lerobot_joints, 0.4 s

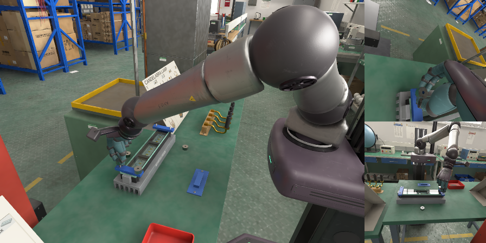R joints -61 63 -57 97 -138 -22 -151, 591 129 929, 0 0 -100, 85 -53 0, 17, tips 15 29 124, 24 61 125, 6 61 125, -10 43 56, -22 42 51. Torso joints 752. Base. Camera 258 587 1376, 24 -84 -49, -95 -30 4
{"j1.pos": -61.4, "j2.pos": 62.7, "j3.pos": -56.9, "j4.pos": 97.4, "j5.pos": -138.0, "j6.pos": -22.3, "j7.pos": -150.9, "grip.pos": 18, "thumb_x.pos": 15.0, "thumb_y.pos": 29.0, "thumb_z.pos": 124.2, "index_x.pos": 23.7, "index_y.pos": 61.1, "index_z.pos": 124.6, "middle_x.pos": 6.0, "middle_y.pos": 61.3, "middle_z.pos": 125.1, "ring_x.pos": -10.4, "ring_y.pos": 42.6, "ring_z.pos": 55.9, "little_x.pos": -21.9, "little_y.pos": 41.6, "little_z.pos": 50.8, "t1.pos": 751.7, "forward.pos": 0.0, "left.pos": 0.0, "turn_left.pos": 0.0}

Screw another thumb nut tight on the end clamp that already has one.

{"j1.pos": -60.8, "j2.pos": 63.9, "j3.pos": -55.6, "j4.pos": 97.1, "j5.pos": -137.4, "j6.pos": -21.1, "j7.pos": -150.7, "grip.pos": 2, "thumb_x.pos": 15.4, "thumb_y.pos": 40.1, "thumb_z.pos": 121.2, "index_x.pos": 22.7, "index_y.pos": 55.7, "index_z.pos": 122.9, "middle_x.pos": 5.9, "middle_y.pos": 55.8, "middle_z.pos": 122.7, "ring_x.pos": -10.6, "ring_y.pos": 42.9, "ring_z.pos": 55.8, "little_x.pos": -21.5, "little_y.pos": 41.6, "little_z.pos": 50.7, "t1.pos": 751.7, "forward.pos": 0.0, "left.pos": 0.1, "turn_left.pos": 0.0}
